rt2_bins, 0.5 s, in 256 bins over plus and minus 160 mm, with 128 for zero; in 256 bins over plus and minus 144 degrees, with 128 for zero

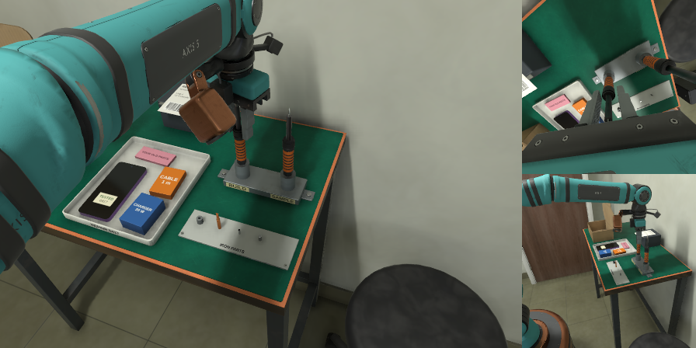R 767 -13 136, 0 0 -100, -36 -93 -1, 29. Camera 238 -217 582, 67 21 -71, 27 -96 -3

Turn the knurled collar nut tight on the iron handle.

0 128 128 128 128 128 128 211
